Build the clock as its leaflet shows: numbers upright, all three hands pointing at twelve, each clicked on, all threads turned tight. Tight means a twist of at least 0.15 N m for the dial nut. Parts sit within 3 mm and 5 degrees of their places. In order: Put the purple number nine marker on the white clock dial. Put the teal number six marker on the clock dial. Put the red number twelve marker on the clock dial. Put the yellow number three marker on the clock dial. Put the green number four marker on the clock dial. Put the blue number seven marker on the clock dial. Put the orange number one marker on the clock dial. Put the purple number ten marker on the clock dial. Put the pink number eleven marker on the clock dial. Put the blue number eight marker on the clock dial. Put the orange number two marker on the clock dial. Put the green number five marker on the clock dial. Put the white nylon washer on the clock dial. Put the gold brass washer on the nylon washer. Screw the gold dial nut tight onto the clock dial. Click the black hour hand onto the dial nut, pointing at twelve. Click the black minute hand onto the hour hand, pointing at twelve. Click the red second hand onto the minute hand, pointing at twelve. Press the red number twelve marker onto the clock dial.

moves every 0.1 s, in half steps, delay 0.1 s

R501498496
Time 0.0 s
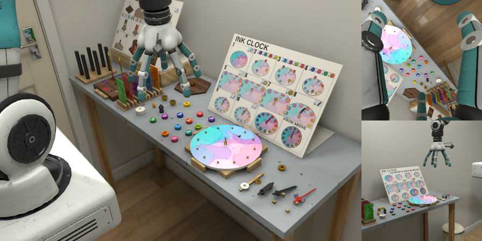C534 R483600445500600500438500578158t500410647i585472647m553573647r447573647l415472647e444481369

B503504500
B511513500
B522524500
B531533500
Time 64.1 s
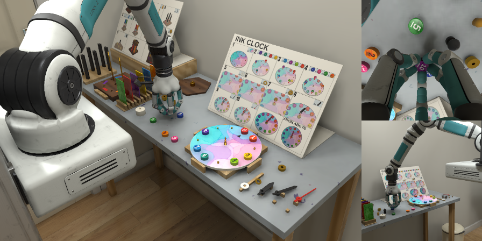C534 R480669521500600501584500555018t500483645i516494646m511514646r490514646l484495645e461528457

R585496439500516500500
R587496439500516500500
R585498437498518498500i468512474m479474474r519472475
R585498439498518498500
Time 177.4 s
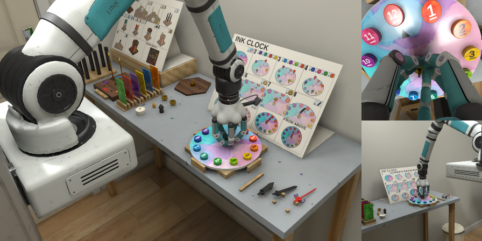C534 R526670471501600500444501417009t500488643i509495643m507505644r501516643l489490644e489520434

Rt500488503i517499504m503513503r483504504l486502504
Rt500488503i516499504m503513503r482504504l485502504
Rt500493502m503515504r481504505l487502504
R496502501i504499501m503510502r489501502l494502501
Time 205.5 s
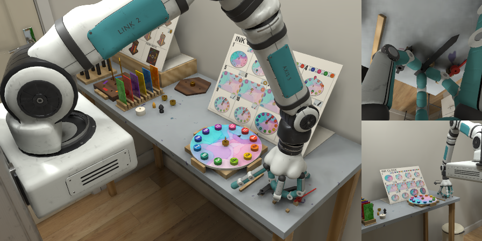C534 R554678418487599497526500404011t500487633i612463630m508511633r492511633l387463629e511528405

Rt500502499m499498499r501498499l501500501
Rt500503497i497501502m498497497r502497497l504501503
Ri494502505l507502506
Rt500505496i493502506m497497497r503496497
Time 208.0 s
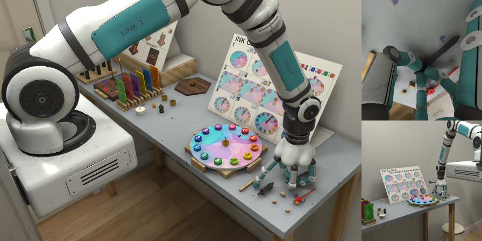C534 R566679430500600500537500407009t500488633i601467639m507510633r492510633l406470643e512532410

R498506500
hold
hold
R498502498
hold
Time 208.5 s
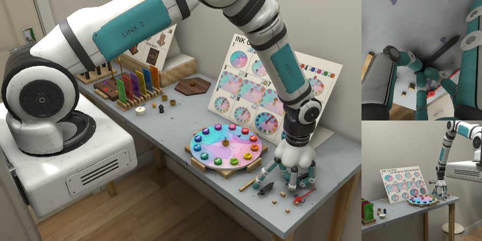C534 R566680430499600500537500407009t500488633i602467639m507510633r492510633l405469642e512533410

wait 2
Rt500504497i501500499m499497498r501497498
Rt500501499i501500500m500499499r501499499
Rt500499500m500501500r500501500l500500501
Rr499501500l501500500
Rt500499500i499500501m501501500l501500500
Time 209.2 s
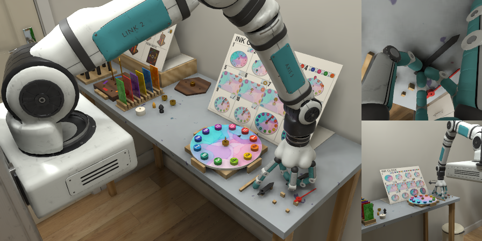C534 R566680430499600500537500407010t500487633i602467639m508510633r492510633l405469643e512533410

Rt500498500i499500501m501502500r499501500
Rt500496500m502503500r498503500
Rt500493500i503499497m504505500r496505500l496499498
Ri503499498m504505500r496506500l487496491
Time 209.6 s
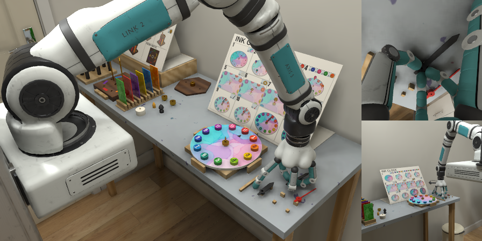C534 R566680430499600500537500407015t500484633i602467639m509512633r491512633l405469642e512533410

Ri511497491r497504500
Ri510497492l489496492
Ri507498493l492497493
Ri505498495l494498495
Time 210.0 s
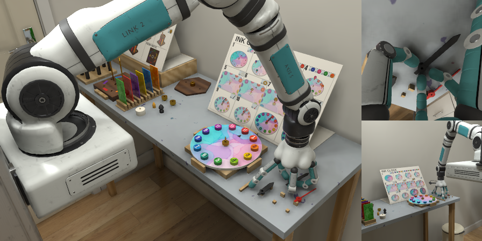C534 R566680430500600500537500407026t500479633i610464632m512517633r488517633l392465633e512533410

R498490500
R498480500t500500499i504499496
R496470497i504499496
R489462494500498500500
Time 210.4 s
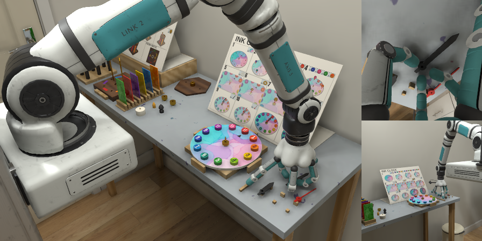C534 R566678430500600500537500407026t500479633i610464632m512517633r487517633l387463629e511530410

R466458485500494500500
R439462476500492500500
R424476469500488500500
R422488469500486500500
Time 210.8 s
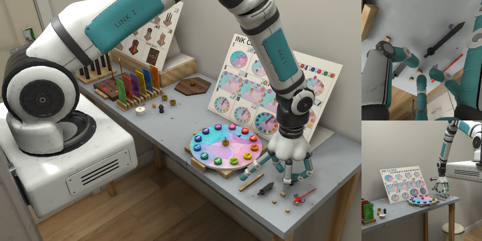C534 R557670426500600500542500409026t500479632i610464631m512517633r487517633l387463629e505519407

R433496475500486502500
R451498481500490502500
R474498489500494500500
hold
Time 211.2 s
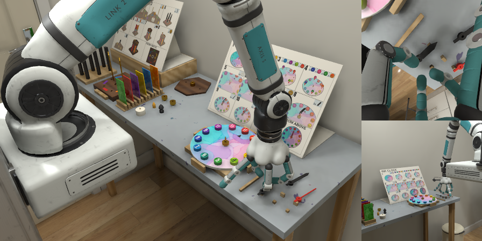C534 R544669421500600500549500413026t500479632i610464631m512517633r487517633l387463629e502514406

hold
hold
R500516498500502502500
R500532498
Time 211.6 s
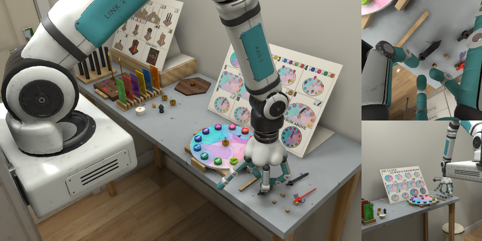C534 R544669421500600500550500413026t500479632i610464631m512517633r487517633l387463629e503516406

R500538498
R498532498
R498524498
R498516498
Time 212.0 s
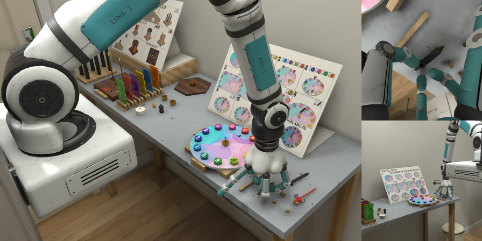C534 R544677421499600500549500413026t500479632i610464631m512517633r487517633l387463629e507521408

hold
hold
R500498500t500501500i502499498m499498499r502498499
Rt500505500m497496499r503496499
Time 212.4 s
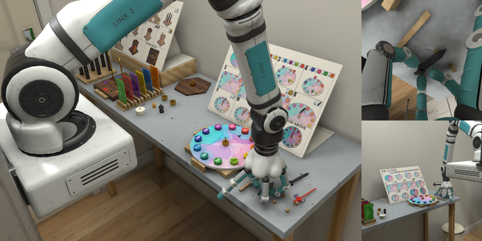C534 R544679421500600500549500413026t500479632i610464631m512517633r488517633l387463629e507522408

Rm497496500r503496500
Rt500505500m497496500r503496500
Rt500505500m497496500r503496500
Rt500505500m497496500r503496500
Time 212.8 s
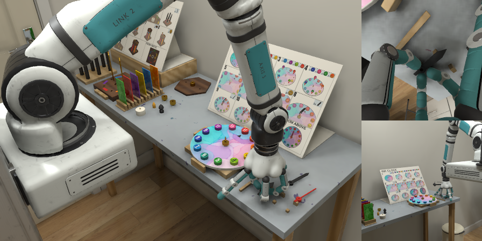C534 R544679421500600500549500413014t500485632i611464631m509512633r491512633l387463629e507522408

Rt500505500m497496500r503496500
Rt500501499m499499499r501499499l501500501
Rt500502497i498501501m498498497r502497497l505502505
Ri496502504l506502505
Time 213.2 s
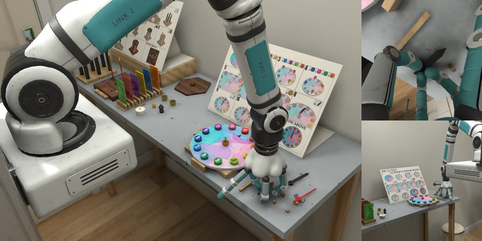C534 R544679421500600500549500413010t500487633i610464632m508511633r492511633l388464630e507522408

Rt500505497i494502505m497496497r503496497l506502505
Ri496501503m498497499l506502505
Ri497501502l506502505
R498498498i497501502m498497498l506502505
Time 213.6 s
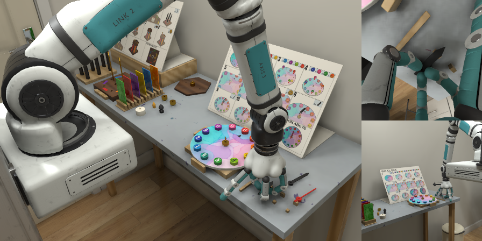C534 R544679421500600500549500413010t500488633i603466637m508510633r493511633l395466636e507522408

R498492498i496501503l506502504
R498482500i495502503l503501502
R498470500
R495460503i498501501r502495497l503501501
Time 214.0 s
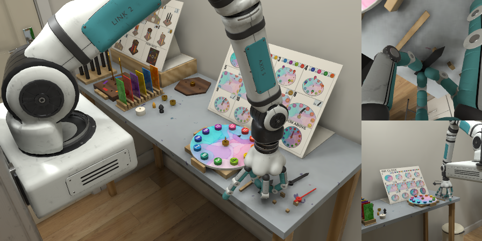C534 R544675421500600500549500413010t500488633i598468641m508510633r493511633l401468640e506519407

R490448521500502500500i497501502
R484440542i496501502l503501502
R471452566l504501502
R464470585500502500500
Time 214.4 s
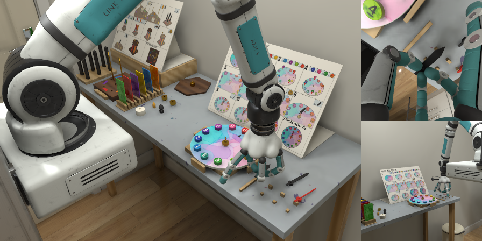C534 R541664430500600500548500413010t500488633i594469643m508510633r493511633l404469642e498511411

R461488597
R461496598502502500500
R459498596
R460498594502502500500
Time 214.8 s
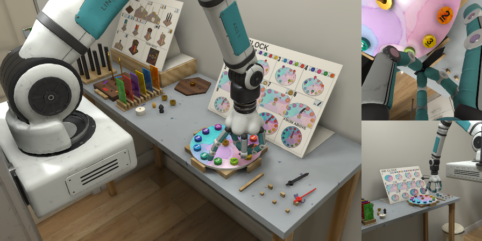C534 R532663451500600500547500412010t500488633i594470643m508510633r493511633l407470643e491511422

R463500589
R467502579500502502500
R474506560
R482510541502502500500
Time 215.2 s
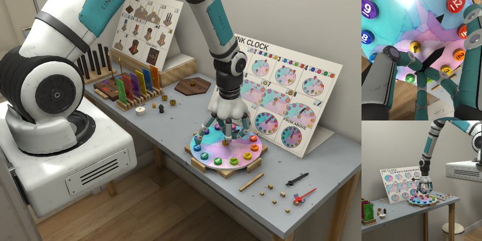C534 R525664469499600499546499411010t500488633i594470643m508510633r493511633l407470643e487515432

R490508521
hold
hold
hold
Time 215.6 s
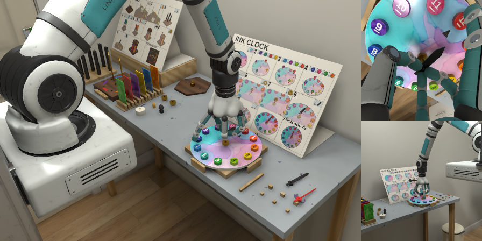C534 R524665472499600500545500411010t500488633i594470643m508510633r493511633l407470643e486516433

hold
R501500496
R501502496
R499508496r501495497
R498514498
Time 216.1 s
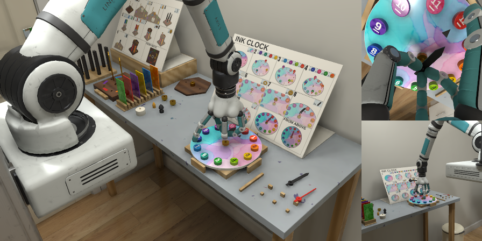C534 R524666472499600500545500411010t500488633i594470643m508510633r493511633l407470643e487516434

R498516498
R500514498
R500512498
R500510498
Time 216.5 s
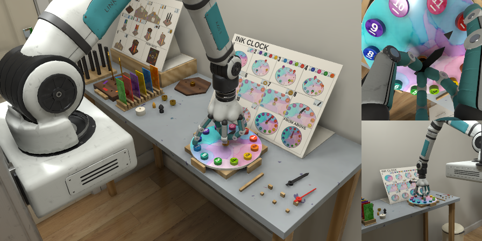C534 R524669472499600500545500411010t500488633i594470643m508510633r493510633l407470643e488519435

R498508498
R498508498
hold
hold
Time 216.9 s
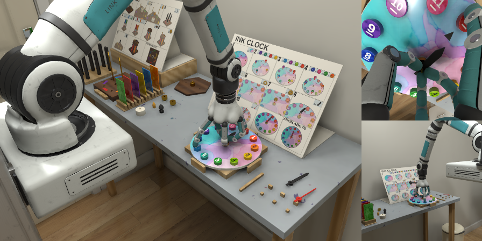C534 R524670471500600500545500411009t500488633i594469642m507510632r492511633l407469643e488519435

R498502498500504500500
R498504498500506500500
R498508498
R498512498498502500500
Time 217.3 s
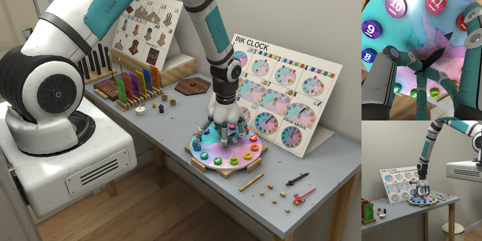C534 R524670471500600501543501410010t500488633i594468642m507510633r492511633l406471643e488520435

R498518498i499502501m499497499r501494497
R498522500498502500500
R498522498m498497498r503496497
hold
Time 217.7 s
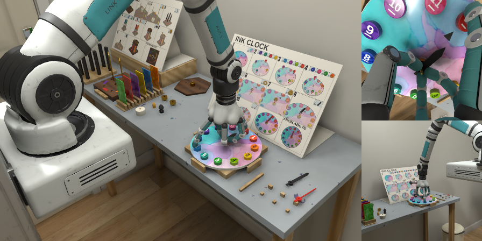C534 R524671471499600502543502410010t500488633i595468642m507510633r492511633l405470642e489520435

hold
R498526498
R498528498
hold
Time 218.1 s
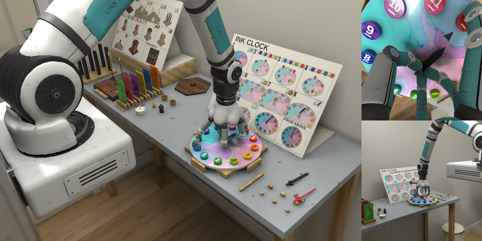C534 R524671471499600502543502410010t500488633i595468642m507510632r492511633l404470642e489520435

hold
hold
R498512500
R498498500
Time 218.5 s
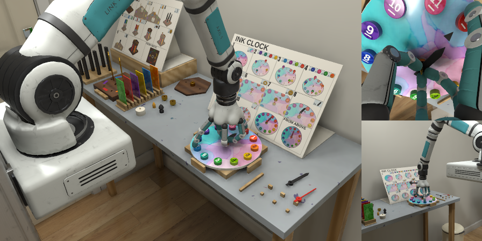C534 R524671471499600502543503410010t500488633i595468642m507510632r492511633l405470642e489520435

R498498498
R498500498
hold
hold
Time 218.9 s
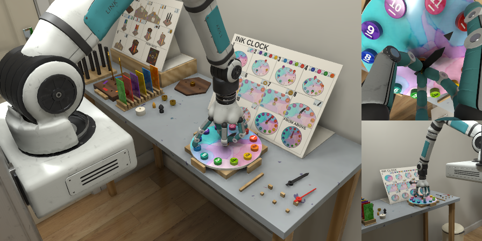C534 R524670471500600501543501410010t500488633i595468642m507511633r493511633l406470642e488519435

R498498498498498500500
R498492498498496500500
R498476498500496500500
R498462498
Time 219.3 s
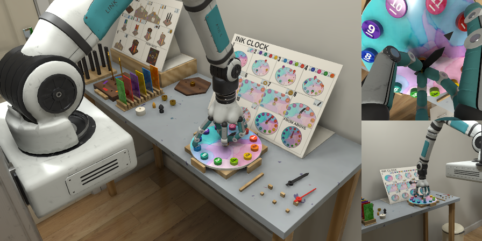C534 R524669471500600500545500411010t500488633i594470643m507510633r493511633l407470643e487518434

R498470498
hold
hold
hold
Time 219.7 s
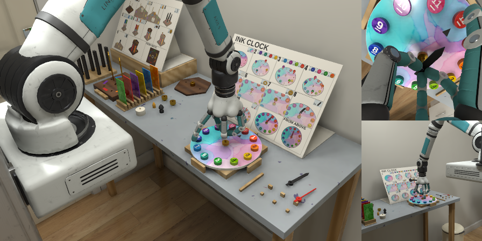C534 R524665472500600500545500411010t500488633i594470643m507510633r493511633l407470643e486515433

hold
hold
R501498496
hold
hold
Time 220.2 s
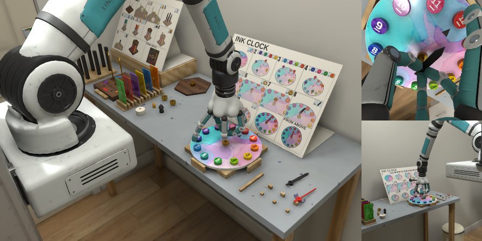C534 R524665471500600500545500411010t500488633i594470643m507510633r493511633l407470643e486515433

hold
R501502496500502500500
R501508496
R501512496
R500514498
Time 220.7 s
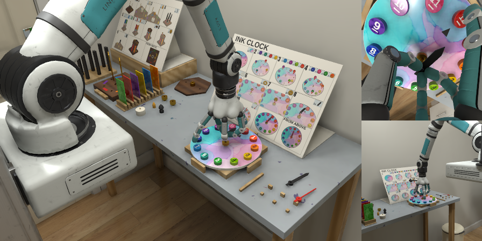C534 R524666471500600500544500410010t500488633i594470643m507510633r493511633l407470643e487517434

R498514498
R499514496
R499512496
R500510498
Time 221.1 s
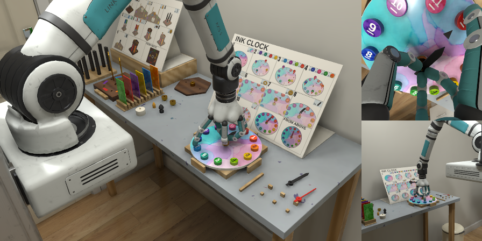C534 R524669471500600500545500410010t500488633i594470643m507510633r493511633l407470643e488519435

R498508498
R498508498
hold
hold
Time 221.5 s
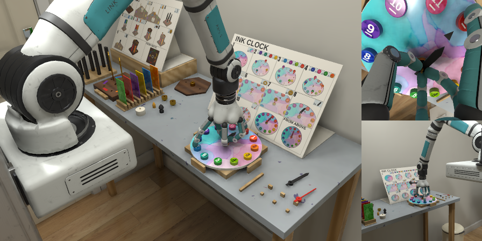C534 R524670471500600501545501410010t500488633i594470643m508510633r493511633l406469643e488519435

R499504496498508500500
R499504496498512500500
R498508498498508500500
R500514498
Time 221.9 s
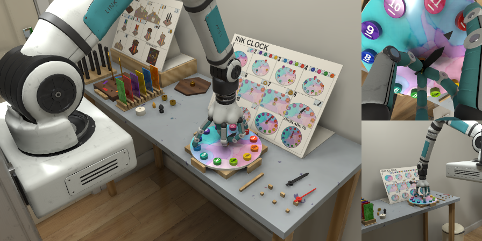C534 R524670471500600501540501408010t500488633i594468643m507510633r493511633l405471642e488519435

R500520498
R498524498
R498524498
hold
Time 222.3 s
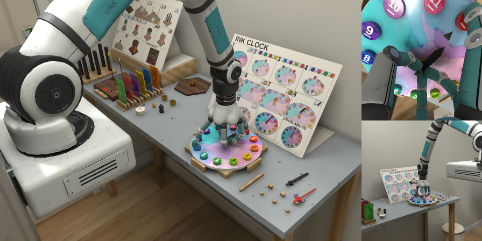C534 R524671471500600502540502408009t500488633i594468642m507510633r493511633l404471642e489520435

hold
R498526498
R498530498
hold
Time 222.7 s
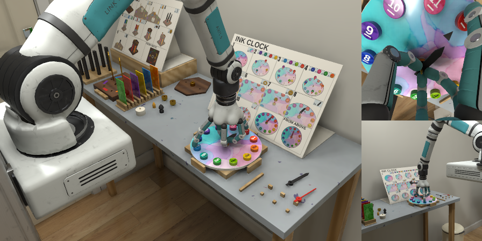C534 R524671471499600502540502408009t500488632i594468642m507510632r493511633l404471641e489520435

hold
hold
R498514498
R498500498
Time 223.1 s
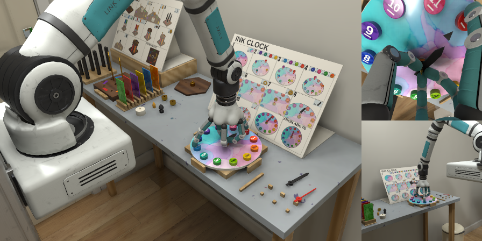C534 R524671471499600502540502408009t500488633i595468642m507510633r493511633l405471642e489520435

R498498498
hold
hold
R500500498498496500500
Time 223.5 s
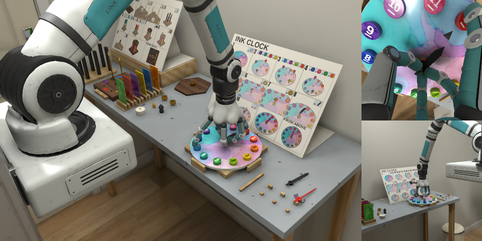C534 R524670471500600500540500408009t500488633i594469642m507510633r493511633l405471642e488519435

R500494498498490500500
R498478498
R498462498
R498470498
